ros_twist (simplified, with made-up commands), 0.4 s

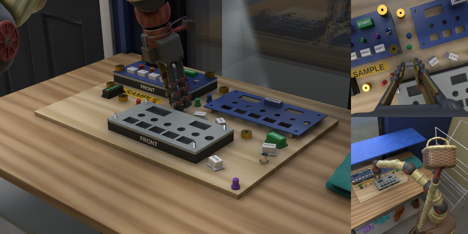R 681 460 45, 24 1 -97, 4 -100 0, 26. Base. Camera -6 -603 589, 49 76 -42, 83 -55 -3

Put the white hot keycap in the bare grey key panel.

twist: {linear: {x: -0.013, y: -0.001, z: 0.034}, angular: {x: 0.02, y: 0.01, z: -0.12}}
gripper: {position: 0.020}
cmd_vel: {linear: {x: 0.000, y: 0.000}, angular: {z: 0.000}}
